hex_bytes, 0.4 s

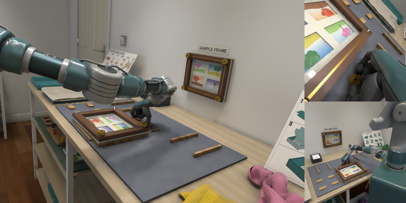R -19 374 935, -1 100 1, -75 -1 66, 18, tips 17 23 107, 17 70 107, 6 43 74, -10 40 66, -21 39 59. Base. Camera 1188, 3 27 96, 100 -10 0

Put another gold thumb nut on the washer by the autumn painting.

7FB7FB816800800800CEE800800800800800800800800800800800800800800800800800800
